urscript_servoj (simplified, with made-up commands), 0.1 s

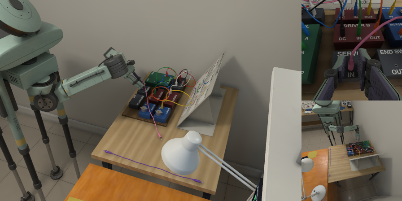R joints -38 112 -106 109 -109 106 134, 424 499 74, 79 9 -61, 13 -99 2, 21. Torso joints 581. Base. Camera 1243 -664 1059, -43 66 -61, 84 54 0
servoj([-0.6662, 1.9615, -1.8579, 1.8991, -1.9093, 1.8585, 2.3379])
rq_move(211)
set_torso([0.581])
set_base([0.000, 0.000, 0.0000])

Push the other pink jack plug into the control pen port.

servoj([-0.6654, 1.9612, -1.8571, 1.8980, -1.9084, 1.8573, 2.3366])
set_base([0.000, 0.000, -0.0001])
